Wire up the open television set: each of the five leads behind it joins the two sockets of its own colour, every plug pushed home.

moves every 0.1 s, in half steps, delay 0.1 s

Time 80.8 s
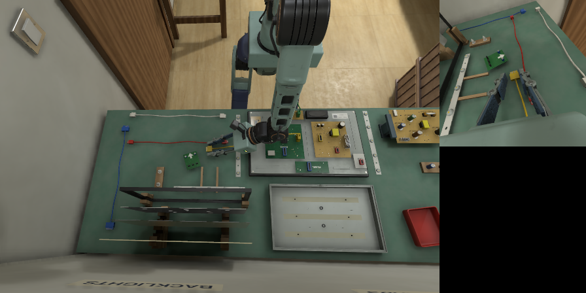C569 R481712328420559498498500600025e535585347

hold
hold
hold
hold
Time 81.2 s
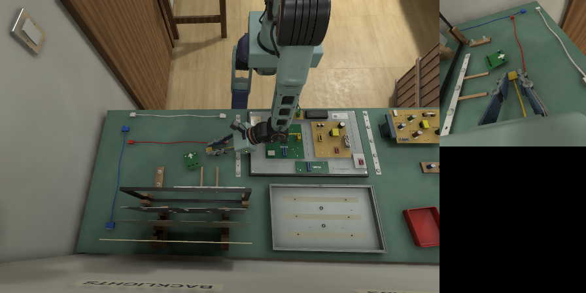C569 R481712328420559498498500600023e535585347

hold
R502484501497502500500
R504464501494504500500
R510446501487510503500
R516440500481514505500
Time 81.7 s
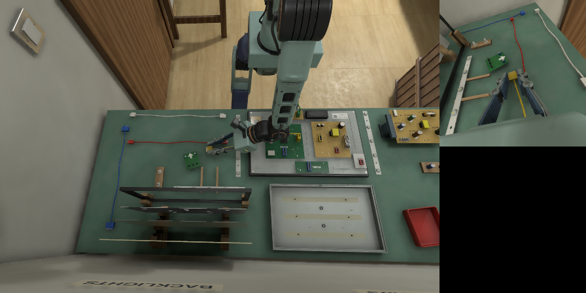C569 R481707328419559498500504600023e536579351

R521440500474518507500
R523440501471520507500
R527442502469522505500
R528446500468522504500
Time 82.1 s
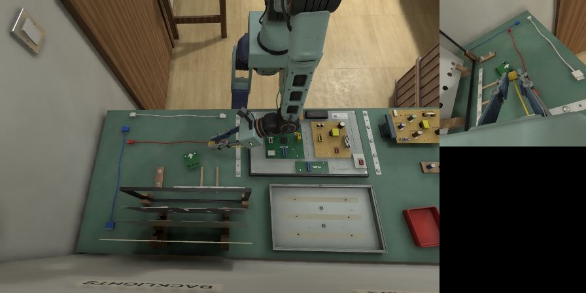C569 R486694329417556497512524596023e540570358

R530450502467520501500
R530454502469518500500
R533456501469518500500
R536458501469520500500
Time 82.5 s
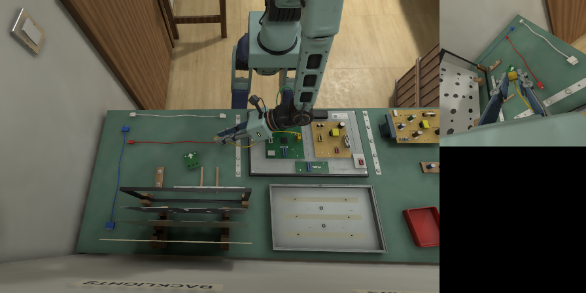C569 R493683329417555496526546585023e544563366

R536462501469520497500
R538464501467518496500
R538466501468518494500
R538468501468518494500
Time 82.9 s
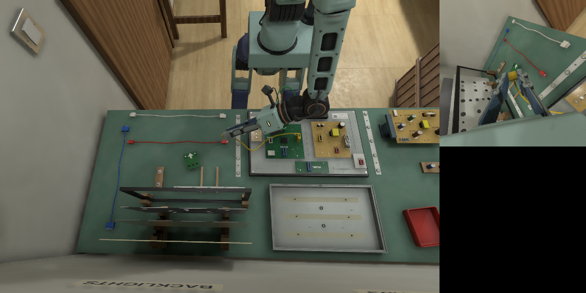C569 R501675330417556493538564567023e547557374

R540472502470520493500
R541474504471518491500
R543476502469518490500
R543478502469520487500
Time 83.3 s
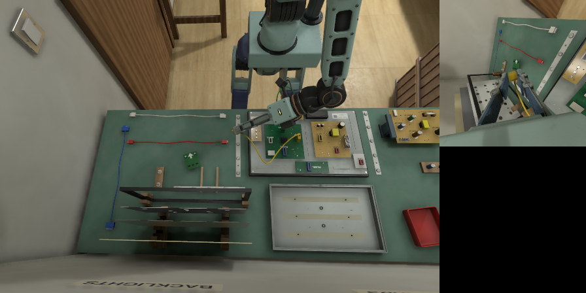C569 R510669330420559491550574544023e550553382

R543480502472520487500
R544480500472520487500
R546484502472520487500
R548486502472520484500
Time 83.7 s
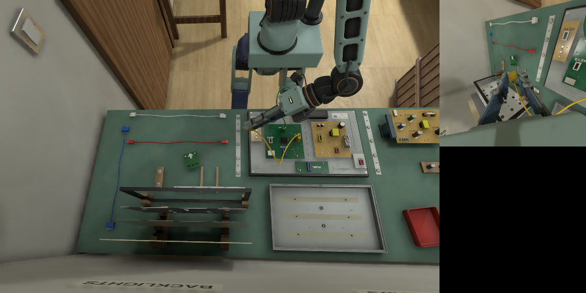C569 R520664331425565489562576519023e551549389

R548488502472520484500
R546490502474522484500
R550492503476522482500
R551492501477524484500
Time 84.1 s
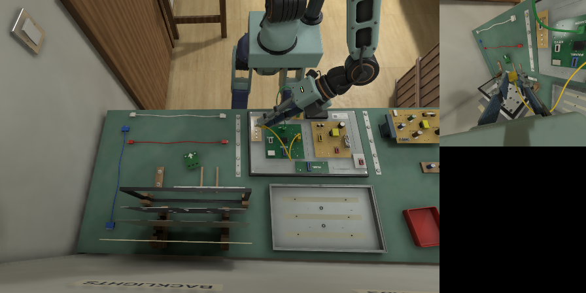C569 R530662331431571486573569494023e551547395

R553494503477524484500
R550498503480522483500
R530500502488514490500
hold
